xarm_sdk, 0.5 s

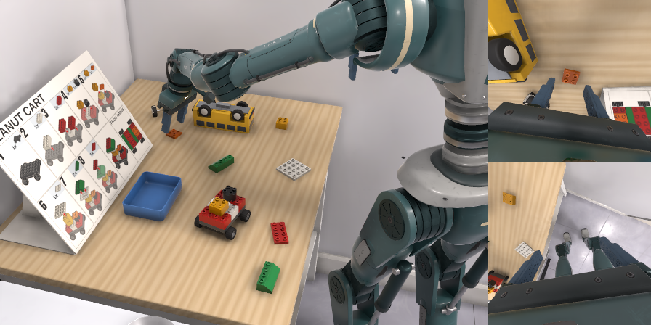R 352 14 214, 0 0 -100, 0 -100 0, 110. L 538 504 39, 19 17 -97, -64 77 1, 55. Base. Camera -734 713 840, 77 -25 -59, -31 -95 1
right.set_servo_cartesian([352.5, 14.3, 214.2, -180.0, -0.1, 0.0])
right.set_gripper_position(850)
left.set_servo_cartesian([538.1, 504.4, 38.8, 179.6, 14.8, -140.6])
left.set_gripper_position(426)
base.move(0.0, 0.0, 0.0)

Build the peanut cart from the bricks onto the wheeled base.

left.set_servo_cartesian([539.3, 504.3, 22.6, 179.6, 14.9, -141.1])
base.move(-0.1, 0.1, 0.0)
